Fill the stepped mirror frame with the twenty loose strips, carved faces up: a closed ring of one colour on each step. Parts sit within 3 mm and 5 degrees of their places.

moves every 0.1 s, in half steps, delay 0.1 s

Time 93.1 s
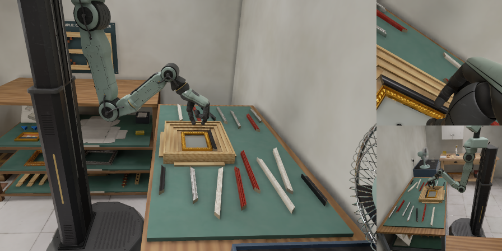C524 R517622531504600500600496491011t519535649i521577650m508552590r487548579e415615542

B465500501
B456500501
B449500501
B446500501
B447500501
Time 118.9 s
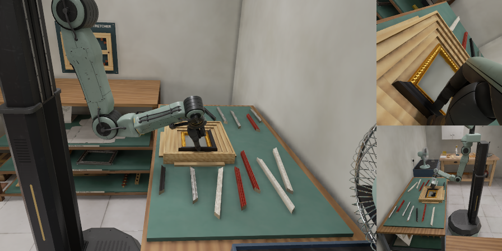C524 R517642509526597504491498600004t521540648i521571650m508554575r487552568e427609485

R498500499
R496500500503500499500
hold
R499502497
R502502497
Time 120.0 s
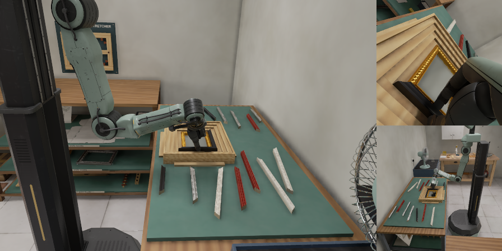C524 R516642508526596507491495599004t520540648i521572651m508554575r487552568e427609484

Ri500500499
Rt500499500i500500499
Rt500498500i500501500
Rt501495500i500503500
Rt501494500
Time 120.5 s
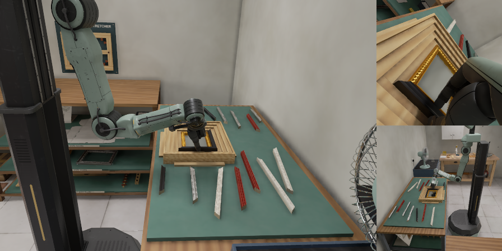C524 R516642508526596507491495599006t520539648i521575650m508554575r487552568e427609484

hold
R500500500t501494501
R500498500
R501496498i500499500
R501492498t501494501
R499486497
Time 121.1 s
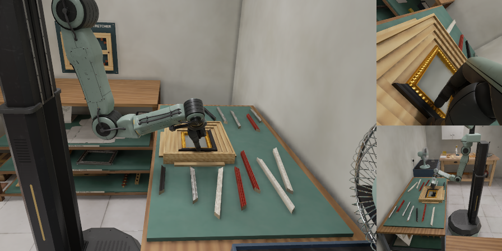C524 R517642509526596508491494599010t521536648i521577650m508554575r487552568e427609484

R498484499t500495501
R500486500
R502490501t499502500i500501500m500498503r500499503
Rt499504500m500499505r500499506
R500500500m500499510r500499506
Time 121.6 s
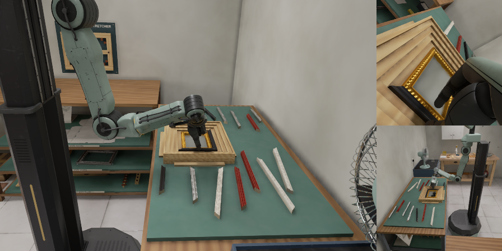C524 R517639508526596507491495599014t520532649i521577650m508553577r487551569e428609484

Rr500499507
Rm500500504r500499506
R500494504499502502500m499500503r500498505
R502484513499504502500
R507472535501510503500m500500503
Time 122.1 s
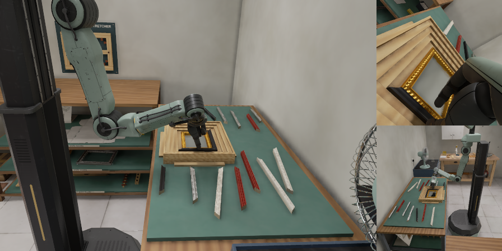C524 R516638509525597507492495600011t520534649i521577650m508552586r487549579e428609484

R514466567500518507500m500500503
R519472596499526509500
R521484616501532510500
R521494627503536511500
R523498628503538511500
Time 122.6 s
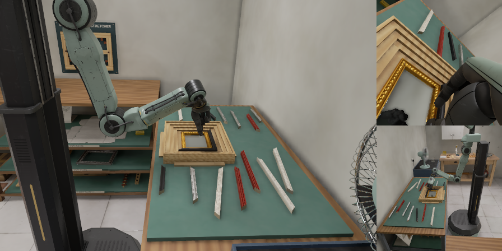C524 R521632532518598501516496599011t520534649i521577650m508552589r487548579e431608489

R524496627504538509500
R522498626505538510500
R521498627505536510500
R524498627507536509500
R524498627509538508500
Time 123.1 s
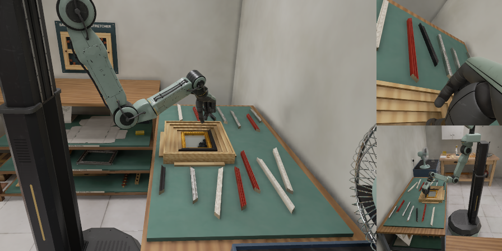C524 R526631567507600499549497587011t520534649i521577650m508552589r487548579e439605501

R522498626509538508500
R522496626509538508500
R523498624509538508500
R523498624510538506500
R522498623511536504500
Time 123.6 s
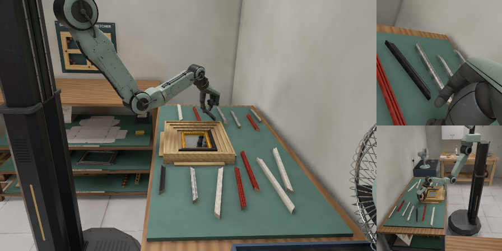C524 R532630602498600506577498564011t520535649i521577650m508552589r487548579e449596519

R519498616510534503500
R517500604510532503500
R515502591510528503500
R514516574508524502500
R511528556507518500500
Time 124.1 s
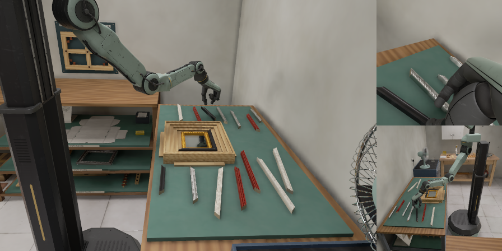C524 R537631631496599515592498538011t520535649i521577650m508552589r487548579e456581540

R506528529504510498500
R502520508501504498500
R501512498
hold
hold
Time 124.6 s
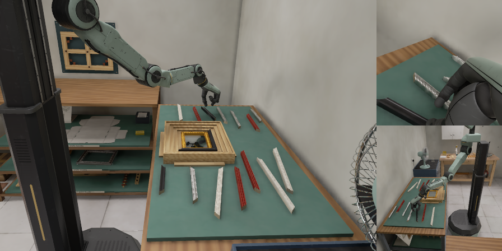C524 R538636637497598517595497532011t520535649i521577650m508552589r487548579e458574547

hold
R501512498
R501524498
R501532498
R500534500
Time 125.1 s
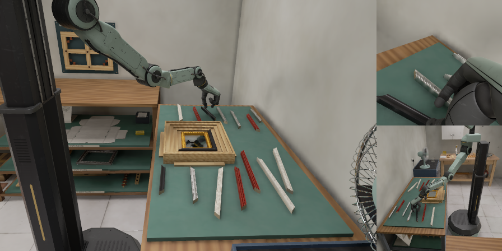C524 R538641637497599517595497532011t520535649i521577650m508552589r487548579e459573547

R500534500
R500530500
R500520500
R501514498
hold
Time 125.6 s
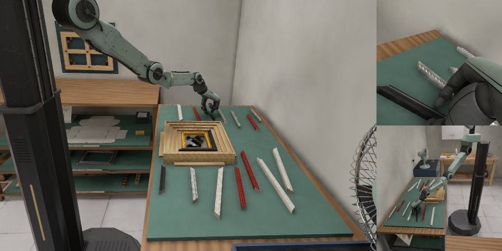C524 R538648637497598517595497532011t520535649i521577650m508552589r487548579e460571549

R500502500
hold
hold
Rt500502500i500498500
Rt499505500i500495500
hold
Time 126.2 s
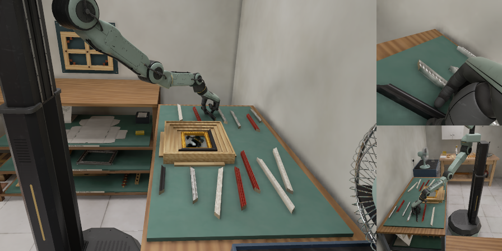C524 R538648637497598517595497532010t520535649i521576650m508552589r487548579e460570549

Rt499505500i500495500
Rt500501500i500499500
Rt501506498i501493498m500500499r500500499
Rt501513496i502487496m500500496r500500497
Rt502518494i503482494r500500496
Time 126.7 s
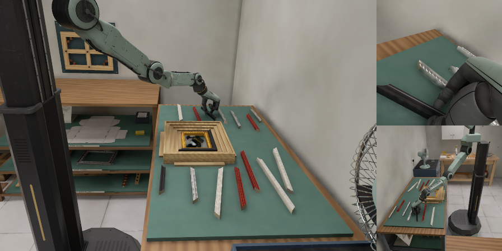C524 R538648637497598517595497532004t519539649i521572650m508552589r487548579e460570549

Ri503483494m500500496
Rt502518495i503483494m500500496r500500497
Rm500500496r500500497
Rm500500496r500500497
Rm500500496r500501497
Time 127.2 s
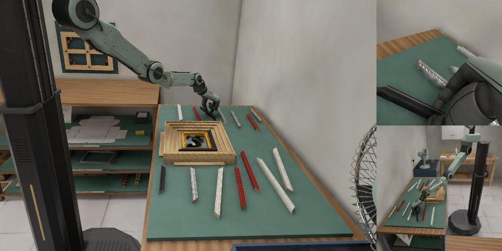C524 R538648637497598517595497532002t519540649i522571650m508552582r487548573e460570549

R500498500m500500496r500501497
R500490500
R498476499t503517494m500501497r500501497
R499454497
R500438493
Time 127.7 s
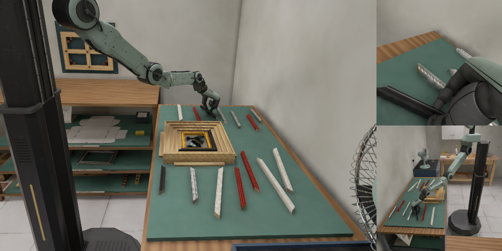C524 R538645637497598517595497532003t519540648i522571650m508553577r487550569e459572548

R499436478500502500500m500501499r499502499
R496446460
R493464438499504502500
R491482418499508502500
R489496402500510500500
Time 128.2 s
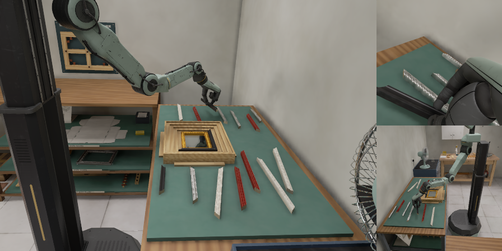C524 R537630623498598517596497528003t519540648i522571650m508554576r486552568e453585537

R490500389500510500500
R488502381499510502500
R487502378499510502500
R487502378500510500500
R489502379498510499500
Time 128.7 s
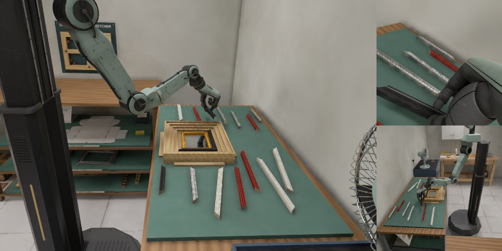C524 R534630595500598518598497520003t519540648i522571650m508554576r486552568e445597520

R489502379497512501500
R487502378499512502500
R489500379499510502500
R489502379497510501500
R489502379497512501500
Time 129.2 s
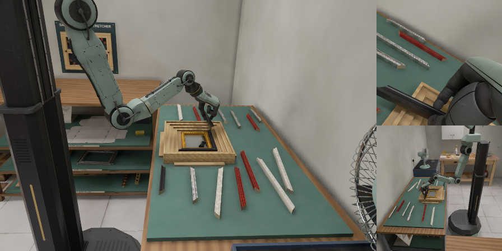C524 R531629562502598518599496510003t519540648i522571650m508554576r486552568e433606503

R489504383498512499500
R489510398498510499500
R493524423499506502500
R497530451499504502500
R499528478
